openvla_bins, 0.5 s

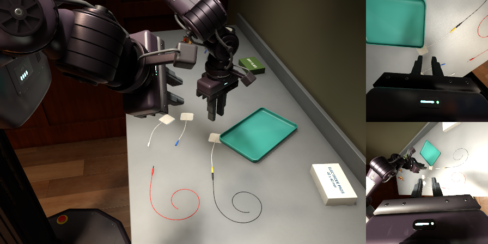R -13 -52 531, 43 14 89, 7 98 -19, 24. L 91 -24 867, 1 78 63, -74 43 -52, 24. Camera 636, -2 -78 -63

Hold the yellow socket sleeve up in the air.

133 106 122 188 151 103 55 124 171 112 128 182 172 55
